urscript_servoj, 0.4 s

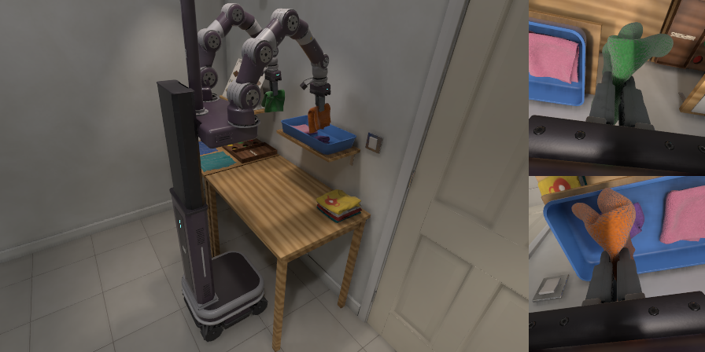R joints -6 24 17 92 -1 39 6, 514 -145 522, 16 1 -99, 0 100 1, 9. L joints 0 13 25 96 1 38 -2, 471 188 527, 13 -1 -99, 1 100 -1, 12. Torso joints 991. Base. Camera -493 -1172 951, 48 72 -50, 84 -55 2
servoj([-0.1009, 0.4126, 0.2892, 1.6021, -0.0168, 0.6733, 0.1121]) # right
rq_move(231) # right
servoj([0.0052, 0.2250, 0.4378, 1.6787, 0.0242, 0.6646, -0.0297]) # left
rq_move(222) # left
set_torso([0.991])
set_base([0.000, 0.000, 0.0000])

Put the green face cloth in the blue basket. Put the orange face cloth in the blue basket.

servoj([-0.0074, 0.5133, 0.2650, 1.4910, 0.0082, 0.6939, 0.0003]) # right
rq_move(243) # right
servoj([0.0068, 0.2245, 0.4378, 1.6790, 0.0294, 0.6647, -0.0359]) # left
rq_move(237) # left
